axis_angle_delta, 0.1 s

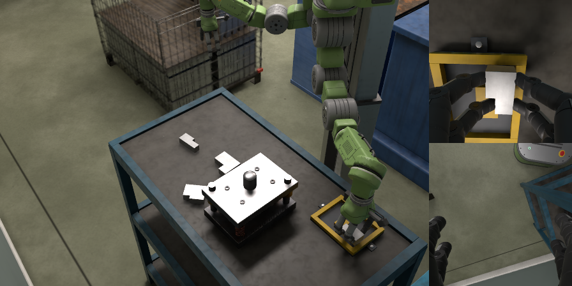R 443 -298 1052, 0 -1 -100, -17 99 -1, 126, tips 18 -74 147, 18 74 147, -18 74 147, -18 -74 147. L 125 715 1012, 0 -1 -100, 86 51 0, 28, tips 18 22 146, 18 -22 146, -18 -11 146, -18 21 146. Base. Camera 543 1491 2152, -4 -73 -69, -99 10 -5

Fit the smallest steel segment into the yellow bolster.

right position: 0.0 0.0 0.0; rotation: 1.00 -0.05 -0.06 0.1
left position: 0.1 -0.1 -0.1; rotation: 0.77 0.39 -0.51 0.2; gripper: 1.3; thumb: 0.0 -3.1 -1.6; index: 0.0 4.6 -2.8; middle: 0.0 4.2 -3.1; ring: 0.0 -4.5 -2.8
base: 0.0 0.0 0.0
